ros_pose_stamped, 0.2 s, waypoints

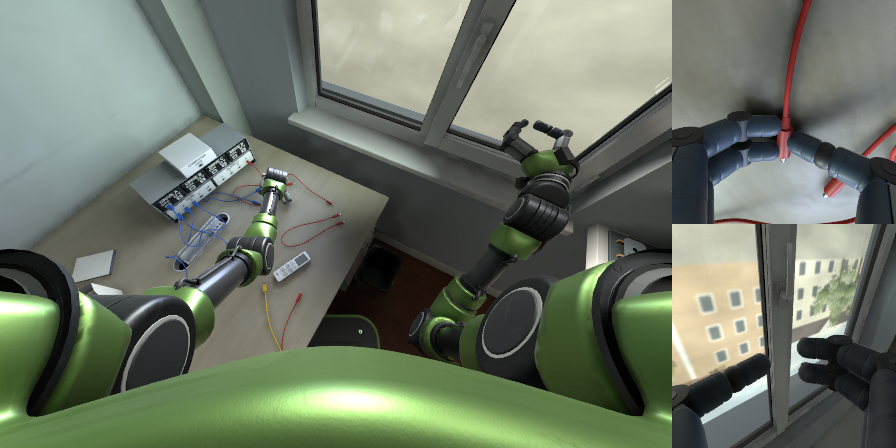R 539 -437 1277, 99 9 14, -8 99 -10, 21, tips 0 -19 130, 12 19 131, -12 18 131. L 699 240 749, 4 -7 -100, 86 50 0, 4, tips 0 11 127, 12 -10 129, -12 -10 129. Base. Head 0 62. Camera 98 -1 1620, 47 0 -88, 0 -100 0
right_pose: {position: {x: 0.5391, y: -0.4371, z: 1.2767}, orientation: {x: -0.064, y: 0.654, z: -0.004, w: 0.754}}
right_gripper: {position: 0.0207}
right_thumb: {thumb_x: 0.0000, thumb_y: -0.0193, thumb_z: 0.1296}
right_index: {index_x: 0.0115, index_y: 0.0185, index_z: 0.1307}
right_middle: {middle_x: -0.0115, middle_y: 0.0184, middle_z: 0.1307}
left_pose: {position: {x: 0.6988, y: 0.2397, z: 0.7488}, orientation: {x: 0.498, y: 0.866, z: -0.019, w: 0.034}}
left_gripper: {position: 0.0042}
left_thumb: {thumb_x: 0.0000, thumb_y: 0.0111, thumb_z: 0.1265}
left_index: {index_x: 0.0115, index_y: -0.0105, index_z: 0.1292}
left_middle: {middle_x: -0.0115, middle_y: -0.0100, middle_z: 0.1295}
base: {forward: 0.0000, left: 0.0000, turn_left: 0.000}
head: {pan: -0.001, tilt: 1.081}

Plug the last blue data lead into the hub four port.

right_pose: {position: {x: 0.5395, y: -0.4372, z: 1.2763}, orientation: {x: -0.062, y: 0.656, z: -0.003, w: 0.753}}
right_gripper: {position: 0.0195}
right_thumb: {thumb_x: 0.0000, thumb_y: -0.0187, thumb_z: 0.1290}
right_index: {index_x: 0.0115, index_y: 0.0186, index_z: 0.1307}
right_middle: {middle_x: -0.0115, middle_y: 0.0185, middle_z: 0.1306}
left_pose: {position: {x: 0.6977, y: 0.2404, z: 0.7530}, orientation: {x: 0.498, y: 0.866, z: -0.021, w: 0.033}}
left_gripper: {position: 0.0000}
left_thumb: {thumb_x: 0.0000, thumb_y: 0.0001, thumb_z: 0.1205}
left_index: {index_x: 0.0115, index_y: -0.0004, index_z: 0.1242}
left_middle: {middle_x: -0.0115, middle_y: -0.0002, middle_z: 0.1238}
base: {forward: -0.0002, left: 0.0000, turn_left: -0.001}
head: {pan: -0.002, tilt: 1.081}
